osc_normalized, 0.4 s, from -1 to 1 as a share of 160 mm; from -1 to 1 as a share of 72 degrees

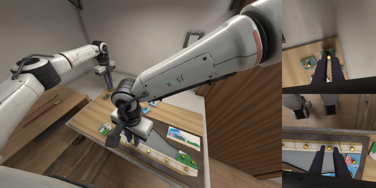R 300 90 58, 0 0 -100, 27 96 0, 24. L 625 367 54, 0 0 -100, 96 -29 0, 11. Base. Camera 151 20 463, 72 18 -67, 24 -97 0

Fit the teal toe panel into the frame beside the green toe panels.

[0.271, -0.262, 0.071, 0.000, 0.000, 0.000, 0.63, -0.218, -0.303, 0.124, 0.000, 0.000, 0.000, 1.00, 0.000, 0.000, 0.000]
